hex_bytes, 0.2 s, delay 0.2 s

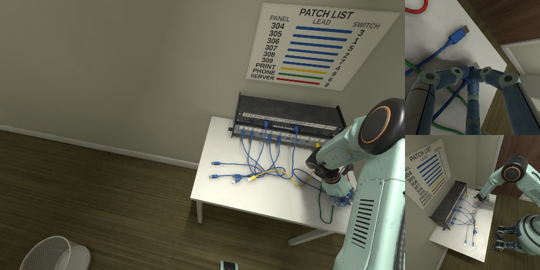R 578 720 232, 63 70 -33, -9 -35 -93, 5, tips 0 -13 146, 3 2 141, -12 8 146. Base. Camera 758, 0 79 62, 100 0 0

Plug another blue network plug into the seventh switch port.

85677E7059D690D5E5FFF80080C7FC7F37FA7F980A7EC7F5800800800
